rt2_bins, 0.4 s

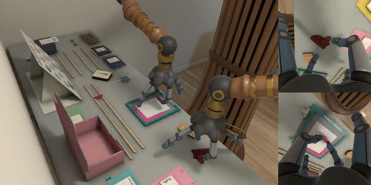R 450 3 56, 0 -1 -100, 8 100 -1, 27, tips 0 -22 179, 116 0 177, 0 24 179, -116 0 177. L 484 325 60, 0 0 -100, 43 90 0, 71, tips 0 45 179, 144 0 160, 0 -45 179, -146 0 158. Base. Camera 988 649 744, -42 -66 -62, -86 52 3

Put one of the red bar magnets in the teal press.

0 115 141 129 128 128 147 239 128 128 128 128 128 128 128 128 128 128 128 128 128 128 128 128 128 128 162 128 128 128 128 128 128 128 128 128 128 128 128 128 128 128
